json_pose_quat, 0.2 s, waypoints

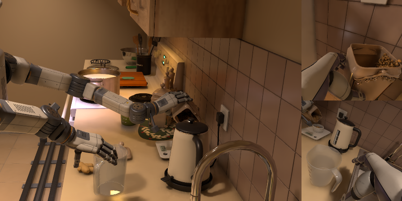R 473 -182 168, 15 30 -94, 98 10 19, 96, tips 15 -12 123, 21 106 124, 4 106 125, -13 107 122, -28 104 102. L 808 345 170, 63 66 -40, -64 15 -76, 90, tips 20 2 124, 20 -108 122, 5 -98 126, -13 -99 123, -27 -96 106. Base. Camera 580 -1240 704, 5 95 -30, 100 -5 4
{"right": {"position": [0.473, -0.182, 0.168], "rotation": [0.044, -0.649, -0.742, -0.164], "gripper": 0.096, "thumb": [0.015, -0.012, 0.123], "index": [0.021, 0.106, 0.124], "middle": [0.004, 0.106, 0.125], "ring": [-0.013, 0.107, 0.122], "little": [-0.028, 0.104, 0.102]}, "left": {"position": [0.808, 0.345, 0.170], "rotation": [0.546, -0.651, 0.526, -0.044], "gripper": 0.090, "thumb": [0.020, 0.002, 0.124], "index": [0.020, -0.108, 0.122], "middle": [0.005, -0.098, 0.126], "ring": [-0.013, -0.099, 0.123], "little": [-0.027, -0.096, 0.106]}, "base": [0.000, 0.000, 0.000]}

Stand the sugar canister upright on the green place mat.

{"right": {"position": [0.472, -0.182, 0.169], "rotation": [0.043, -0.648, -0.742, -0.164]}, "left": {"position": [0.806, 0.356, 0.168], "rotation": [0.507, -0.694, 0.506, -0.074], "gripper": 0.075, "thumb": [0.019, -0.043, 0.118], "index": [0.020, -0.093, 0.126], "middle": [0.004, -0.083, 0.125], "little": [-0.028, -0.098, 0.105]}}
